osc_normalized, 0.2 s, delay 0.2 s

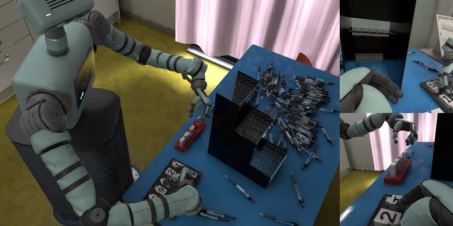R 428 -164 21, -64 37 -68, 50 87 0, 11, tips 13 23 105, 13 56 105, 6 36 62. L 493 51 101, -38 -69 -62, -88 48 0, 25, tips 13 -21 104, 17 -58 105, 3 -58 105. Base. Camera 506 -769 1081, -9 64 -76, 99 13 -1

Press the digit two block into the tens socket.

[0.024, 0.051, 0.097, 0.091, -0.029, -0.184, 1.00, 0.000, 0.000, 0.000, 0.000, 0.000, 0.000, 0.000, 0.001, -0.011, 0.000, 0.000, 0.000, 0.000, 0.000, 0.000, 0.37, 0.000, 0.000, 0.000, 0.000, 0.000, 0.000, 0.000, 0.000, 0.000, 0.000, 0.000, 0.000]
